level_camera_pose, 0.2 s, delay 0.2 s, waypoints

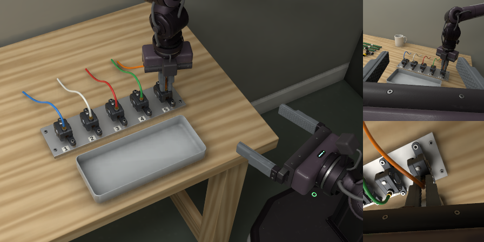R 17 1015 935, 0 100 0, 98 0 18, 7. L 184 751 597, -74 7 67, 67 2 74, 110. Camera 1084, 4 78 63, 100 -5 0
R504754484500600500598500518007 L546688399426507567567502574110

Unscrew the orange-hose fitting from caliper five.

R504754484500600500549500587000
